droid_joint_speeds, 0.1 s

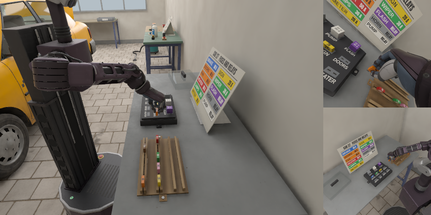R joints 110 45 -116 117 62 -54 67, 508 -106 109, 0 -1 -100, 96 29 0, 4, tips 13 30 104, 20 47 105, 6 46 105, -8 34 49, -18 33 44. Torso joints 619. Base. Camera 698 -755 526, -22 83 -51, 97 24 -2

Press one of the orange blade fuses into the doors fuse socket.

[-0.06, -0.49, 0.08, 0.05, -0.15, -0.22, 0.56, 1.00, 0.000, 0.000, 0.000, 0.000, 0.000, 0.000, 0.000, 0.000, 0.000, 0.000, 0.000, 0.000, 0.000, 0.000, 0.000, -0.002, 0.000, 0.000, 0.00]
